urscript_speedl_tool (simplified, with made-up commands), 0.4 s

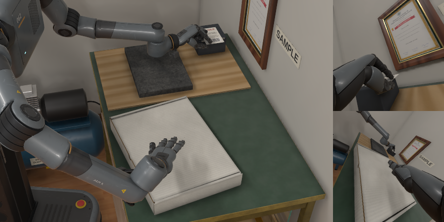R -10 1134 1000, 9 97 23, 28 -25 93, 27, tips 59 103 74, 33 140 101, 6 153 102, -22 144 97. L 168 1147 1705, 78 59 20, -44 75 -49, 0, tips 17 -32 124, 24 -52 125, 6 -44 75, -13 -40 66. Camera 2077, 0 67 75, 100 0 0

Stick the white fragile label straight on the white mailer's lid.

right: speedl(in_tool([0.000, 0.000, 0.000, 0.00, 0.00, 0.00]), a=5)
right: rq_move(185)
right: set_thumb([0.000, 0.000, 0.000])
right: set_index([0.000, 0.000, 0.000])
right: set_middle([0.000, 0.000, 0.000])
right: set_ring([0.000, 0.000, 0.000])
left: speedl(in_tool([0.000, 0.000, 0.000, 0.00, 0.00, 0.00]), a=5)
left: rq_move(255)
left: set_thumb([0.000, -0.016, 0.001])
left: set_index([0.000, 0.000, 0.000])
left: set_middle([0.000, 0.000, 0.000])
left: set_ring([0.000, 0.000, 0.000])
